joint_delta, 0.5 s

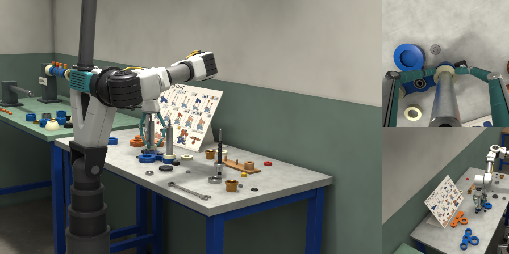R joints 104 -7 -102 101 96 -76 66, 424 231 48, 0 0 -100, 76 65 0, 45, tips 0 -29 199, 25 15 199, -25 15 199. Torso joints 285. Base. Camera -894 -1839 644, 58 79 -21, 80 -59 1

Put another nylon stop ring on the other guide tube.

R499501500502498501501502t500499500i501500500m498501500 B500500500
